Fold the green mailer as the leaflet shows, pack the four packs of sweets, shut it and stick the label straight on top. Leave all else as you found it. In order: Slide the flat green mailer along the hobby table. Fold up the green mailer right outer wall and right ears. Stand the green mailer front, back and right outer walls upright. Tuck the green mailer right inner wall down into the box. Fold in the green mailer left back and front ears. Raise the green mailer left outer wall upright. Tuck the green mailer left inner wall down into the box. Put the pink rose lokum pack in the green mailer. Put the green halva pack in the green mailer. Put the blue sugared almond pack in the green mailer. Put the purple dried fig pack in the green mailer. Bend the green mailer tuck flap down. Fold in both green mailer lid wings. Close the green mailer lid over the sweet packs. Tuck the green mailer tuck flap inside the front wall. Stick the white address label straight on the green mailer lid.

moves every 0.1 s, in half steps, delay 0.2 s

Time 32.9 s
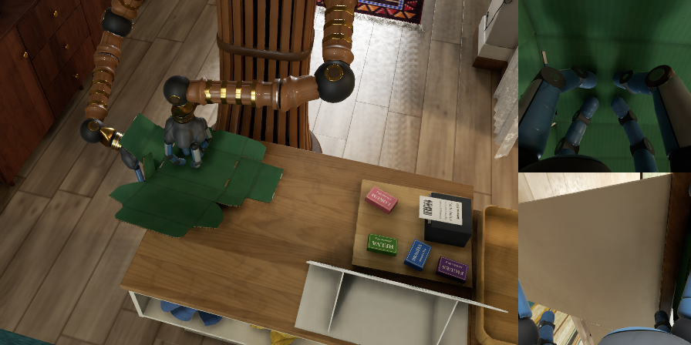C552 R434838526591539482504451413195t500363659i629495667m500637662r362500662e381776636 L453810510502600501587498548037t500529680i527499678m499473679r472499679e555726504

R496476474520500494500i514506490 Lm499497501
R492484468515502496500i512506491
R497488477i509507493 Li501501501m502499502r499502501
R500494489504502502500i507508494 Li501501501m504500502
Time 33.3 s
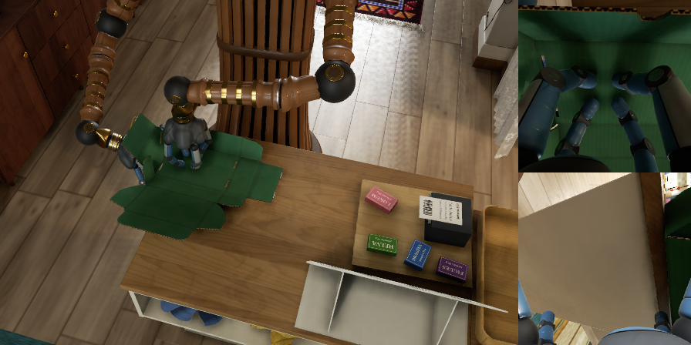C552 R433834523592536487503460408195t500363659i639495661m499638662r362500662e378774630 L452811509500600499587500548036t500526678i527499678m496470678r472500679e555726504

R503502497493502506500m501500499 Lt500501501m505501502
R503506497486502507500i505509495 Li502501501
R500508489483502510500i504507496m504502498 Lt500502501m506501501
R497506481478502510500i503505496m505504497e503502499 Li502501501m507502501
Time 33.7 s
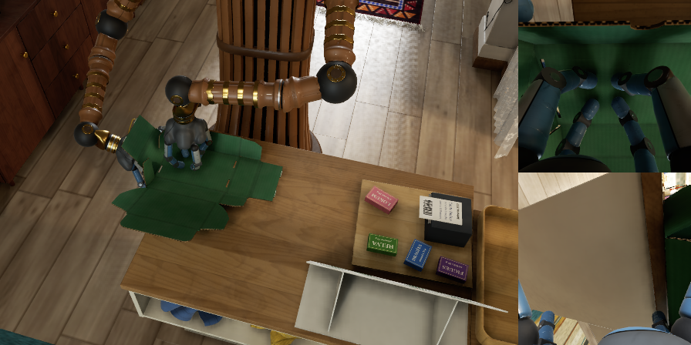C552 R433835522592536484503454411195t500363659i641501660m495635663r362500662e380775631 L452810509499600499587501549036t500526678i527499679m496470679r472500679e556726504

R497502477474500510500m506505496 Lm508502501
R496496474474500510500i503502496m507508495 Lt500503501i503502501m508501501
R497480472476500509500m507511493 Lm507500501
R497466477479500508500i506500495m508514490 Lt500503501m507499501r500502501
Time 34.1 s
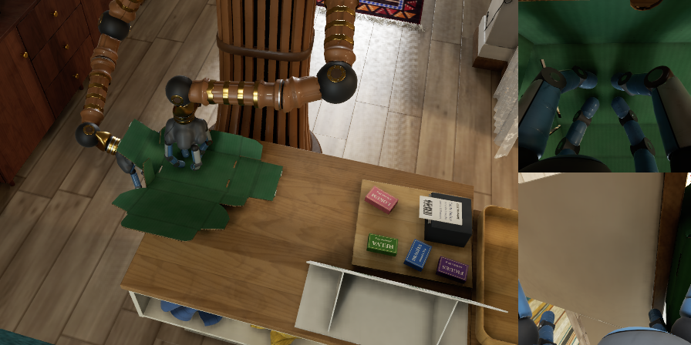C552 R432837518590538478505442419195t500363659i638503662m493629668r362500662e382776631 L452810508499600498587501549033t500526678i527500678m498473679r472500679e556726504

R498456486m513518486 Lt500503501m507498501
R499450493490500507500i507501494m515523483 Lt500503501
R501446494490500507500m516528479 Lm507496502
R505446494491498509500i507503494m517532476 Li503501502m506495503r501500502
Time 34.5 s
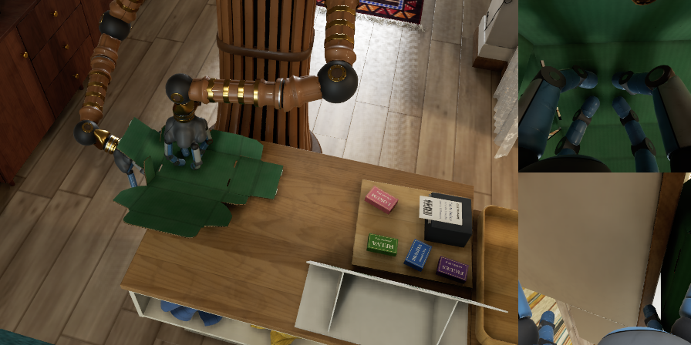C552 R431833516588540476506439421195t500363659i637500662m490621672r362500662e381775632 L452808508499600497587502549033t500528679i527501678m500476677r472501678e557725503

R508450493492498518500m518536473 Lt500499500m506493504
R511454490490498522500i508505493m520539469e468476508 Li503500503
Ri508505493m521538466 Lm506491505r501498503
R515468491485496509500i509506493m522535464 Li505499503m506490505
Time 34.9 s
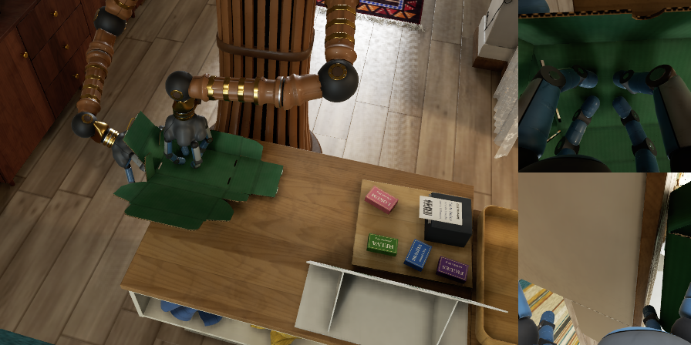C552 R430829516585548478511443418195t500363659i637498662m488629670r362500662e376772633 L452807507499600496587503549032t500529679i526501678m500477676r472503677e557724503

Rm522532465 Lm507488506r501496504
Rm523528468 Li506499504
Ri507506494m525524471 Li506499504m507487507r501496504
Ri506507494m526521473 Lm507486507r501496504
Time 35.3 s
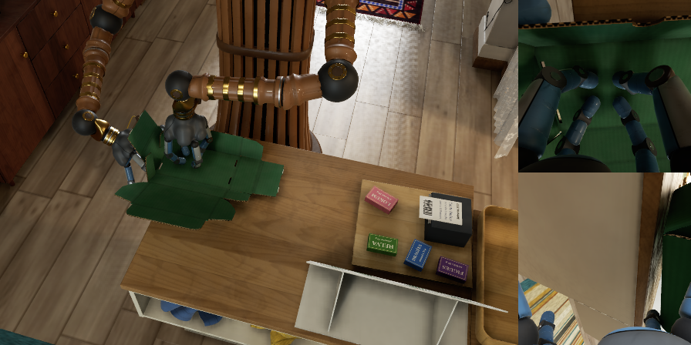C552 R430828516584549478511445417195t500363659i640498661m489633667r362500662e375771633 L453807507499600495587503549032t500528679i526501678m500477677r472502678e557724503

Rm528518475 Li507499504m507485507r501496504
Ri506507495m529518475 Lr501495504
Rm530519474 Li508500504m507484507
Rm532519474 Lm507483507
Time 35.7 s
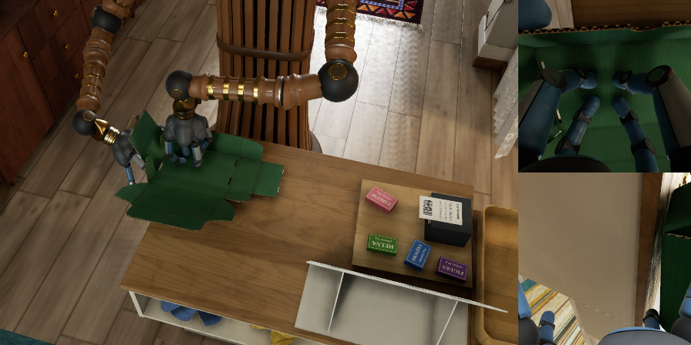C552 R430828516584549478510445417195t500363659i639499661m489631669r362500662e375771633 L453807507500600495587503549033t500528679i526499679m500476677r472501679e557724503

Ri504507495m533519473 Lr500496503
Ri503508496m534519473 Lm507482507
Rm535519473 Li509501504
Rm535519473 Li509501503m506481507
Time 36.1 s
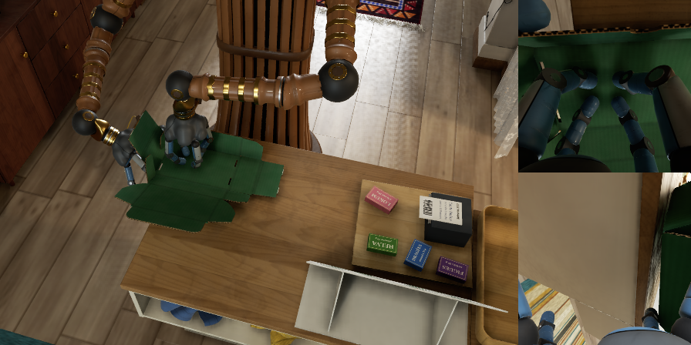C552 R430828516584549478510445417195t500363659i638499662m488629670r362500662e375771633 L453807507500600495587503550034t500528679i526499679m500475678r473500679e557724503

Rm536519474 Lr499496502
Rm536519474 Lm506480507
Rm536519474 Li509501504m506479508
Rm536520474 Li510501504m506478508
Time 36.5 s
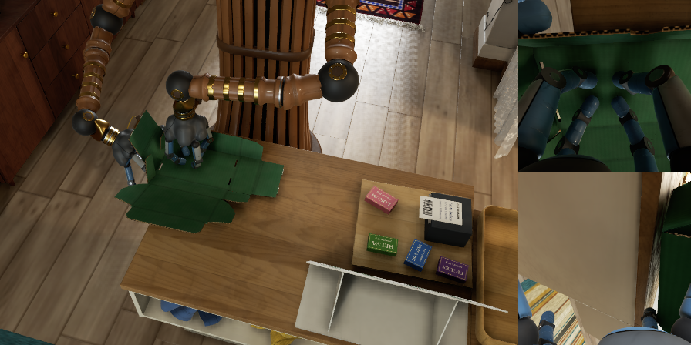C552 R430828516584549478510445417195t500363659i638500662m486628671r362500662e375771633 L453807507499600495587503550034t500528679i527499678m500475677r473501679e557724503

Rm537520474 Lr499495503
Rm537520473 Li510502504m506477508
Rm537520473 Lm506476508
Ri507508494m537520473 Li511502505
Rm537520474 Lm506475509
Rm537520473
Rm537520474 Lm506474509r498495503
Rm537520474 Li512503505m506473509
Ri505507495m537520474
Rm537520474 Lm505472509
Rm537520474 Li513504505
Rm537520474 Lm505471509
Rm537520474 Lm505470509
Rm537520474
Ri506506495m537520474 Lm505469510
Rm537520474 Li514504506
Rm537520474 Lm505468510
Rm537520474 Li514505506
Ri504506496m537520474 Lm505467510
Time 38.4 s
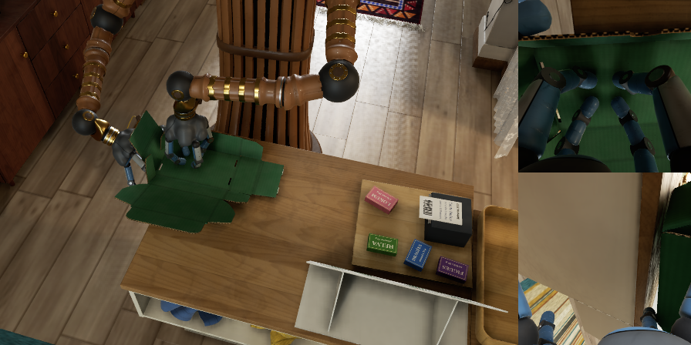C552 R430828515584549477510445417195t500363659i639500661m486628671r362500662e375771633 L453807508499600496587503550034t500528679i527499679m500474678r472500679e557724503

Rm537520474 Lr498495503
Rm537520474 Li515505505m505466510
Ri504506496m537520474
Rm537520474 Li515505505m506465510
Rm537520474 Li515505505r498496503
Rm537520474
Rm537520474
Rm537520474 Lm506464510
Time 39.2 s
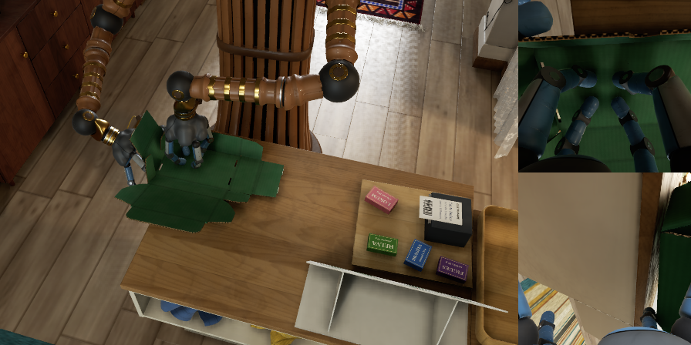C552 R430828515584549477510445417195t500363659i638500662m486628671r362500662e375771633 L453807508499600496587503550035t500528679i529501679m500474678r472499679e557724503

Rm537520474 Li513504505
Rm537520474
Rm537520474 Lr498497502
Rm537520474 Lm506463510
Ri506506495m537520474
Rm537520474
Rm537520474 Li512503504
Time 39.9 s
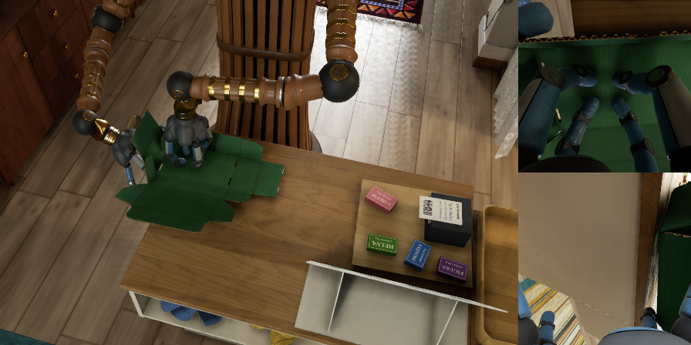C552 R430828515584549477510445417195t500363659i638500661m486628671r362500662e375771633 L453807508499600496587503550035t500528679i529501679m499474678r471499679e557724503

Rm537520474 Lm507462509
Rm537520474 Li511502504m508462509r499498502
Rm537520474 Lr500498502
Rm537520474 Lm508462510
Rm537520474
Ri504505496m537520474 Li510502505
Rm537520474 Lm509462510
Rm537520474 Li509501505r501499503
Rm537520474 Li509501504
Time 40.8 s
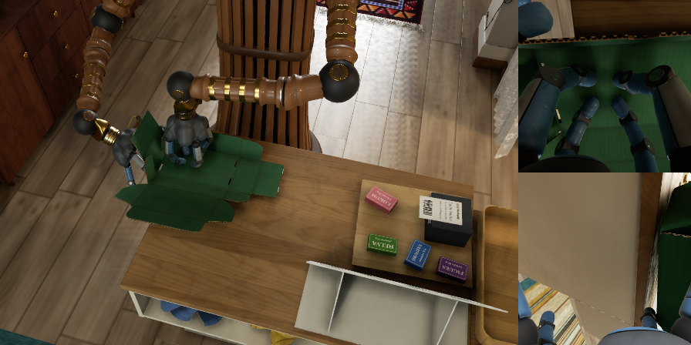C552 R430828515584549477510445417195t500363659i638500662m486628671r362500662e375771633 L453807508499600496587503550035t500528679i529501679m499474678r471499679e557724503

Rm537520474
Ri506506495m537520474 Lm509462509r501500502
Rm538520474
Rm538520474 Li508500503
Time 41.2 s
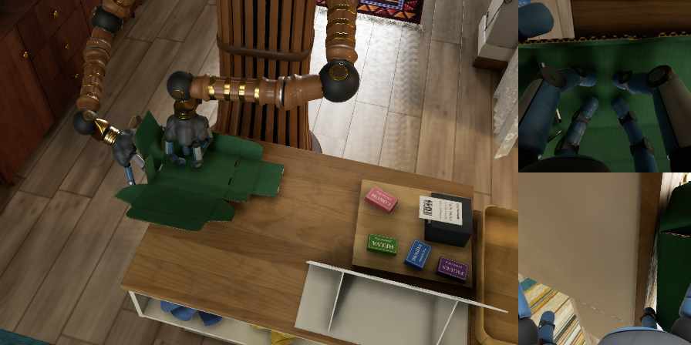C552 R430828515584549477510445417195t500363659i638500662m486628671r362500662e375771633 L453807508499600496587503550036t500528679i529501680m500472678r471499679e557724503

Rm538520474
Rm538520474
Ri505507496m538520474 Lr501500501
Rm538520474 Li507500502
Rm538520474 Li507499502m508463509r502501501
Rm538520474
Ri503506497m538520474
Ri502506497m538520474
Rm538520474 Li506498502
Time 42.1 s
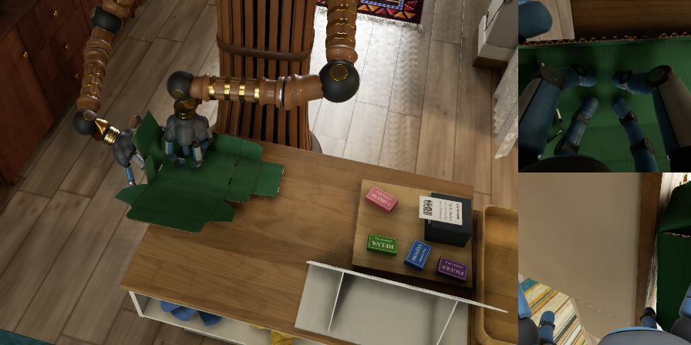C552 R430828515584549477510445417195t500363659i639500661m485627671r362500662e375771633 L453807508499600495587503549036t500528679i529501679m500473678r471500679e557724503

R512480492480492506500m538520474 Lm508463509
R509502491479492504500m538520474 Li505498502
R508522488478490499500m538520474 Lr503501501
R504532486478490499500m537520474 Li502499501m508465508r503503500
R503536488478492499500m531519473 Li496500499m509467508
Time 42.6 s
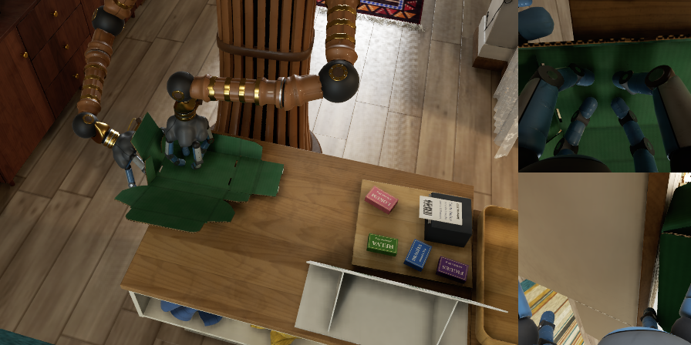C552 R430833514586546478509443418195t500363659i637503662m491631670r362500662e377773631 L453809508499600496587503549039t500528679i533499681m499470679r472498679e557725503

R505536489481492498500i505502496m522517474 Li496501499m509468508
R501532483480494500500m516514475 Li496501499m510470508
R496520470479496502500i506501495m507511479e506502463 Lm511471508
R490506458479498504500i502497498m501510481e499496458 Li497502499m511473507r499499500
